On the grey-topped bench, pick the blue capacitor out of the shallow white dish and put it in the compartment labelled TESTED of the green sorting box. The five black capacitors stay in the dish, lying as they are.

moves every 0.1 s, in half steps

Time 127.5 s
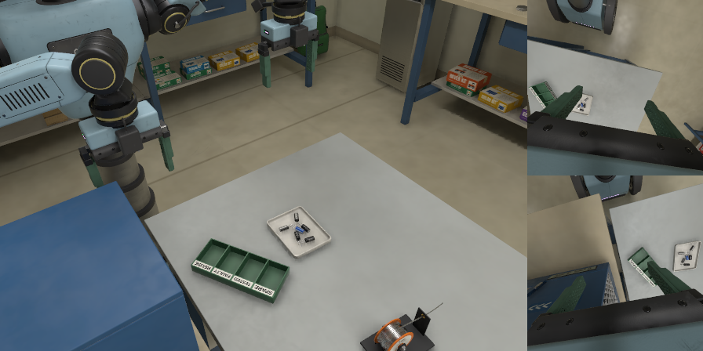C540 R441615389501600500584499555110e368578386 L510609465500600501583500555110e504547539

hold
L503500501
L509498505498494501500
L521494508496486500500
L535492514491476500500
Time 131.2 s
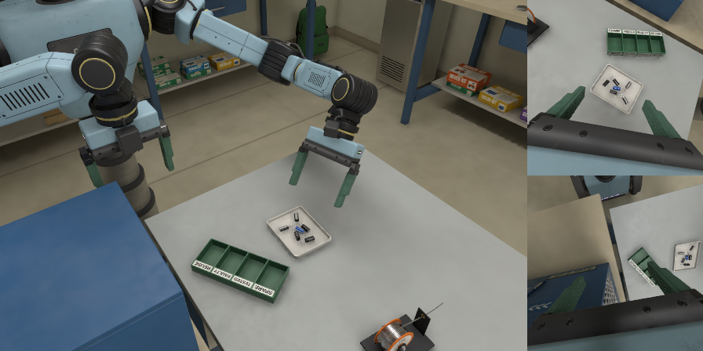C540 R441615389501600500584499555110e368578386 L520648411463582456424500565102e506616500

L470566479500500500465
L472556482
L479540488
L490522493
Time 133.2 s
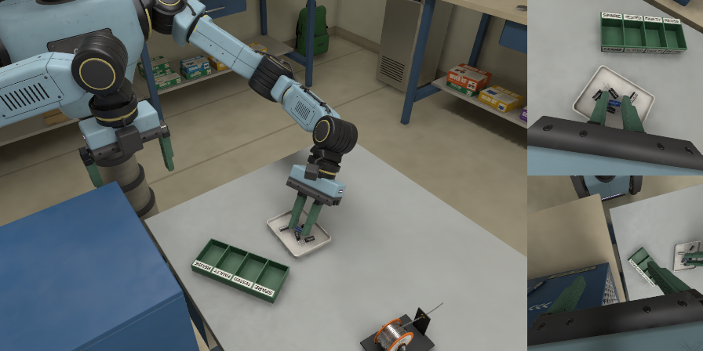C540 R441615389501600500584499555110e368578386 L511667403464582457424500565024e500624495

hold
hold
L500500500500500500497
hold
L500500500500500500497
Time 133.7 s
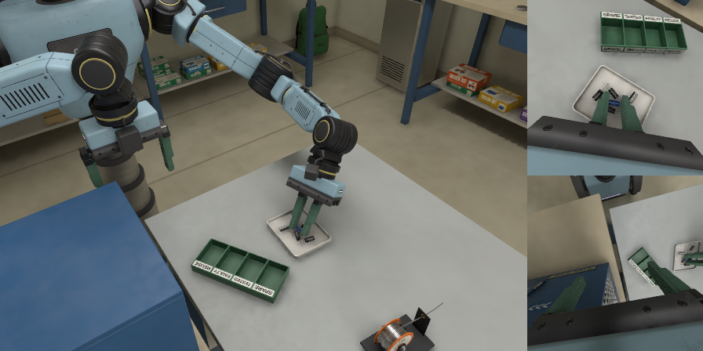C540 R441615389501600500584499555110e368578386 L511668403464582457424500565020e500624496

hold
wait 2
L500498500497502499500
L502496499495504494500
L505496497490506489500
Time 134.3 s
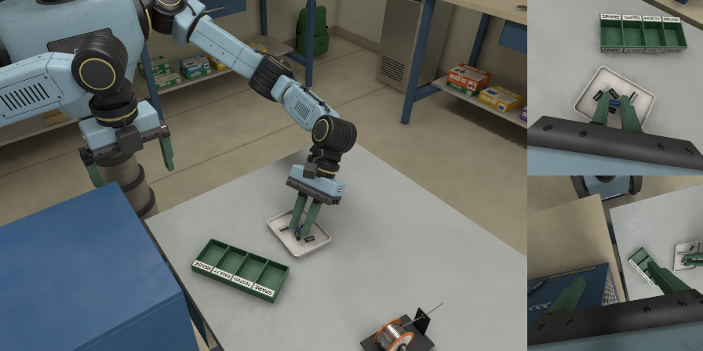C540 R441615389501600500584499555110e368578386 L511667403465582455425505566020e501624496

L506496495490506487500
L506496495487504486500
L506496495487502486500
L505494497490502489500
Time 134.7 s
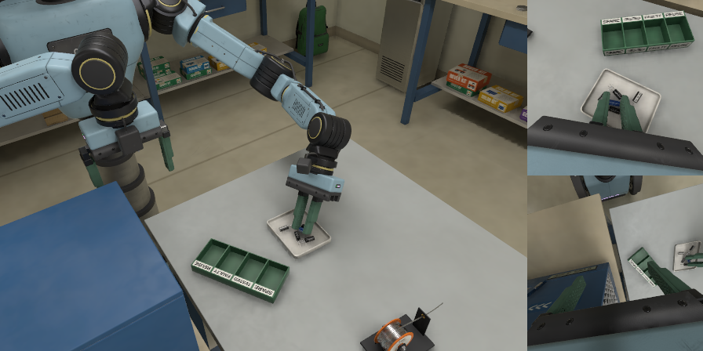C540 R441615389501600500584499555110e368578386 L512666402471581449428517567020e501626500

L503492496495502494500
L504490498
L502484499
L498476496501504497500
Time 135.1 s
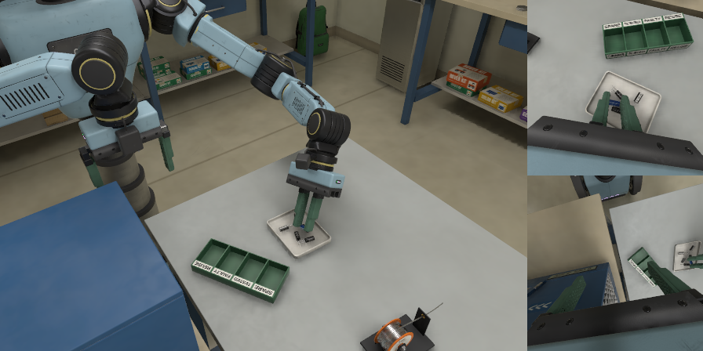C540 R441615389501600500584499555110e368578386 L513663402473581448429520568020e502625501

L490470493503512492500
L483472488505520487500
L477480484508526483500
L475486481509530481500
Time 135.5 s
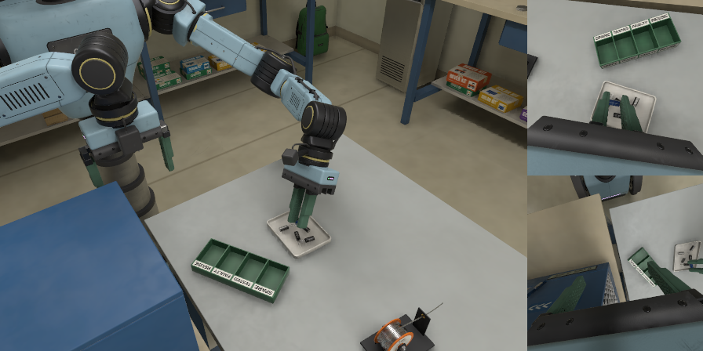C540 R441615389501600500584499555110e368578386 L510658400474585454441524577020e502621496

L475490479509532481500
L473492480509532481500
L475494479508530479500
L475496479508530479500
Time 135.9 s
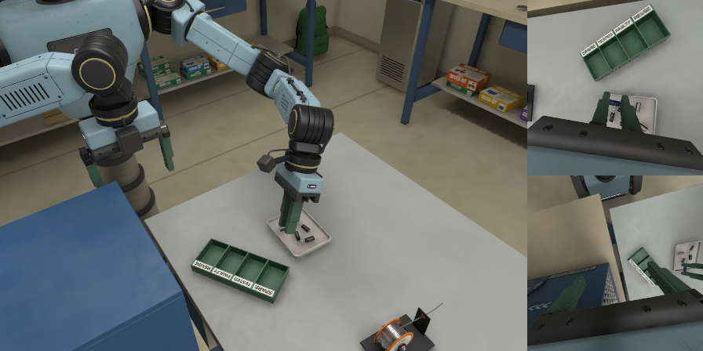C540 R441615389501600500584499555110e368578386 L504656394479592467468526591020e499616486

L473498480508530479500
L473498480509530481500
L475498479509530481500e481474460
L476500478508530479500
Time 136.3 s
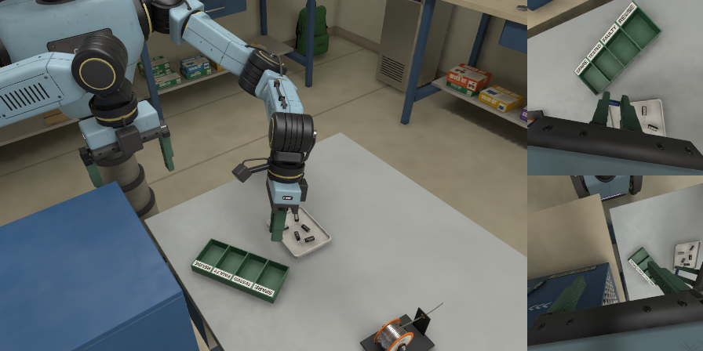C540 R441615389501600500584499555110e368578386 L498656390486596476493523597020e495612477

L476502478508530479500
L475502479509530481500
L474502477508530479500
L474504477508532479500
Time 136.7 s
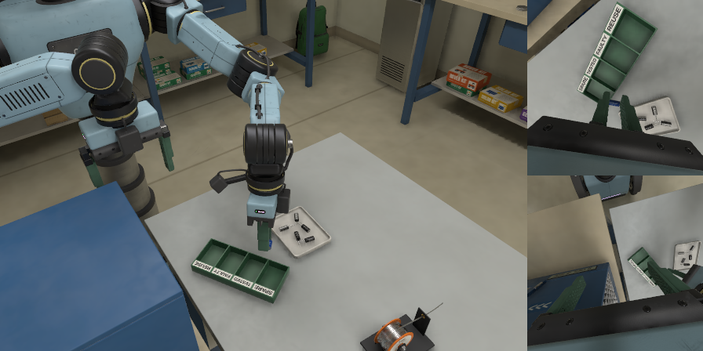C540 R441615389501600500584499555110e368578386 L493657385497599484519516597020e489608469

L476504478508532479500
L476506478509530481500
L476508478509530481500
L479514479509528481500
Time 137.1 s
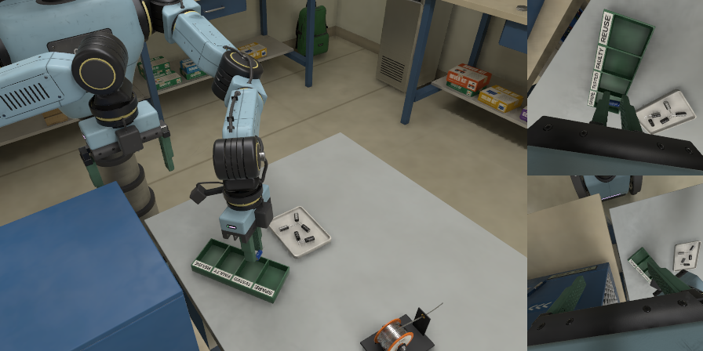C540 R441615389501600500584499555110e368578386 L488658380509599490543505590020e481605461

L483520483506522484500
L488518488504514489500
hold
L499500498499502498500
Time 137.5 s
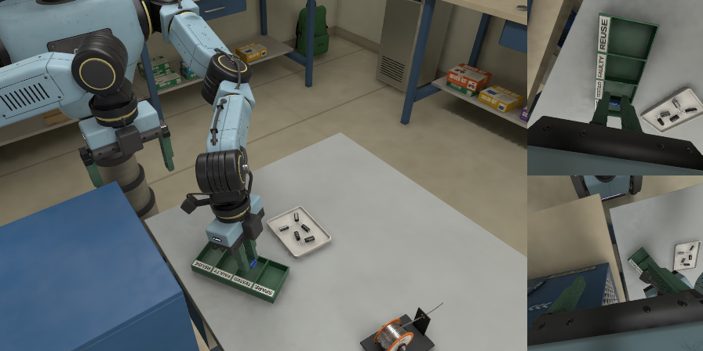C540 R441615389501600500584499555110e368578386 L486661378515599492551500586020e476605458

hold
hold
L502512504
L504522505
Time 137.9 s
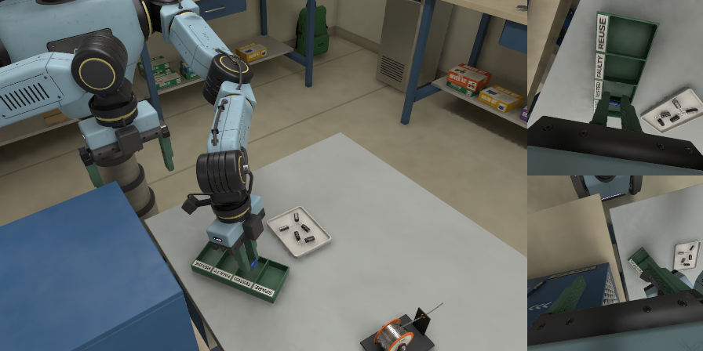C540 R441615389501600500584499555110e368578386 L486663379515598491551500586020e476606458

L504526503
L501524502
L498522501
L500518500
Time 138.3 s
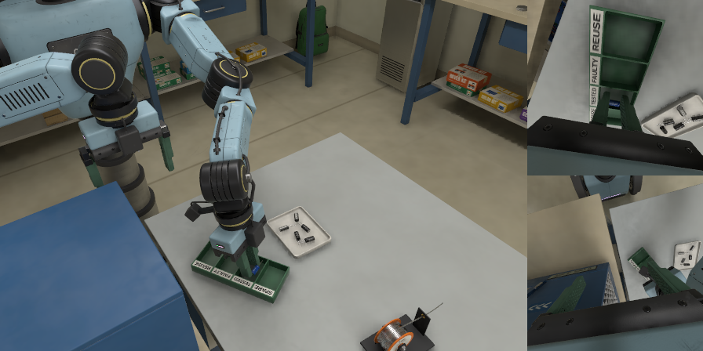C540 R441615389501600500584499555110e368578386 L486668379515599491551500586020e476608458

L500514500
L500510500
hold
hold
hold
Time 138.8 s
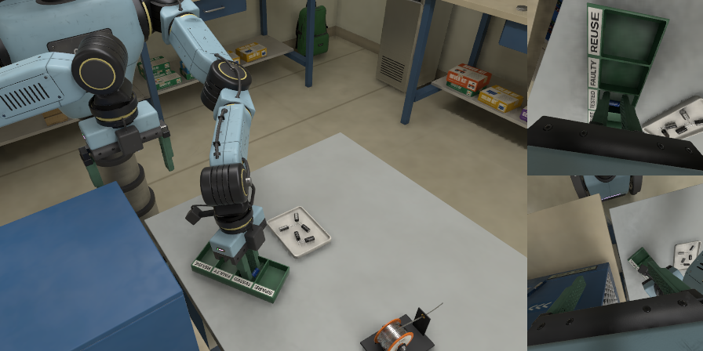C540 R441615389501600500584499555110e368578386 L486669379515598491551500586020e475609458

L500500500500500500505
hold
hold
hold
L500494500
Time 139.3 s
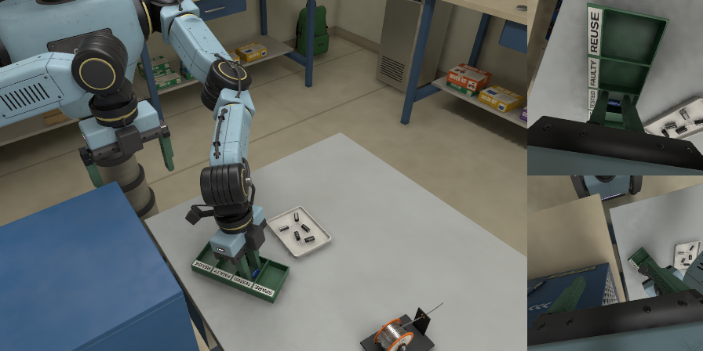C540 R441615389501600500584499555110e368578386 L486669379515598491551500586025e475609458

L498486501
L497474504
L495462504
L501446502
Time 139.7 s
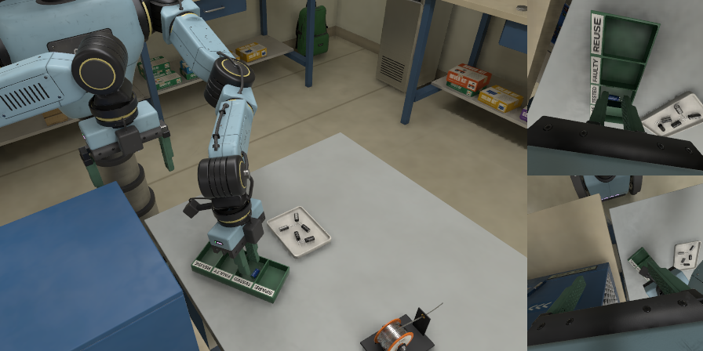C540 R441615389501600500584499555110e368578386 L486664379515598491551500586025e477607459

L513428500e517460499
L522426499
L519444498
L513468499
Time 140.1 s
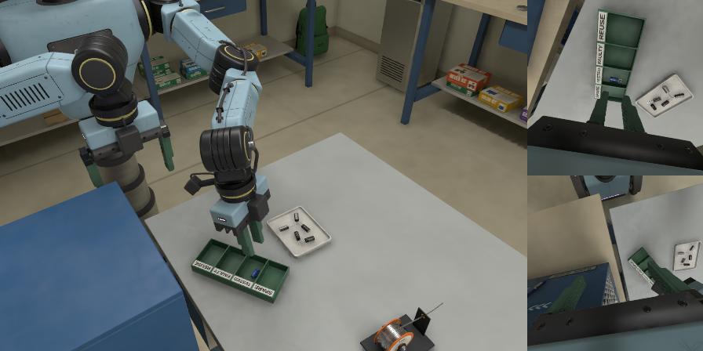C540 R441615389501600500584499555110e368579386 L489651379515598491551500586025e480600459

L506488499
hold
hold
hold
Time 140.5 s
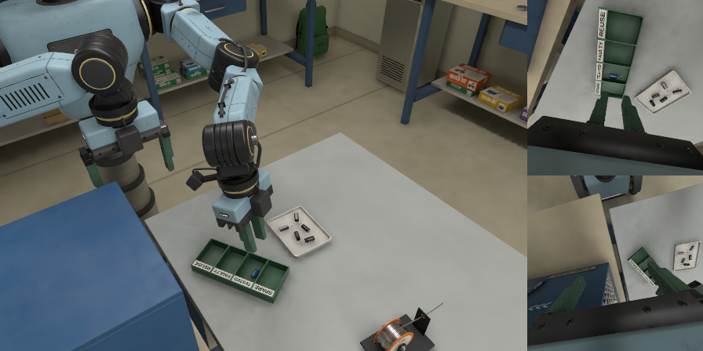C540 R441615389501600500584499555110e368579386 L490648379515598491551500586025e480599459

hold
hold
hold
hold
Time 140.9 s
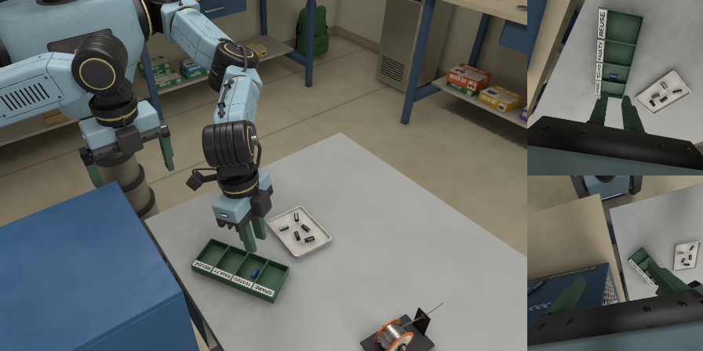C540 R441615389501600500584499555110e368579386 L490648379515598491551500586025e480599459

hold
hold
hold
hold
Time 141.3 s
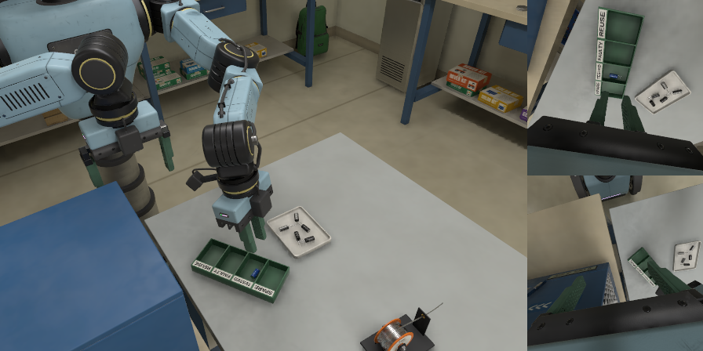C540 R441615389501600500584499555110e368579386 L490648379515598491551500586025e480599459

done
